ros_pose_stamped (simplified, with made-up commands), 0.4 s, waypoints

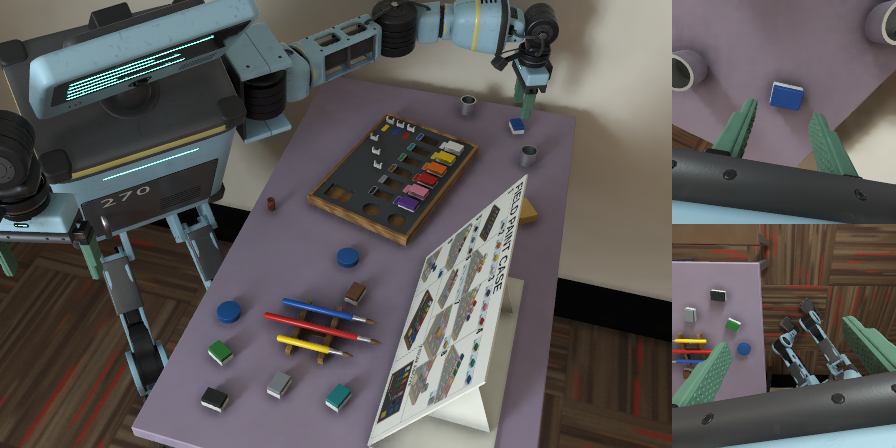R 404 -201 325, 0 0 -100, -52 -85 0, 110. L 168 853 72, -1 -1 -100, -92 39 0, 53. Base. Camera 1156 -157 1060, -62 33 -71, 47 88 -1
right_pose: {position: {x: 0.4041, y: -0.2010, z: 0.3248}, orientation: {x: -0.963, y: 0.271, z: 0.000, w: 0.000}}
right_gripper: {position: 0.1100}
left_pose: {position: {x: 0.1676, y: 0.8532, z: 0.0716}, orientation: {x: 0.551, y: -0.835, z: 0.001, w: 0.005}}
left_gripper: {position: 0.0527}
base: {forward: 0.0000, left: 0.0000, turn_left: 0.000}

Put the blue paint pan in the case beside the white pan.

right_pose: {position: {x: 0.4044, y: -0.2006, z: 0.3247}, orientation: {x: -0.963, y: 0.270, z: 0.000, w: 0.000}}
left_pose: {position: {x: 0.1652, y: 0.8543, z: 0.0203}, orientation: {x: 0.551, y: -0.835, z: 0.002, w: -0.001}}
base: {forward: -0.0001, left: -0.0001, turn_left: 0.000}
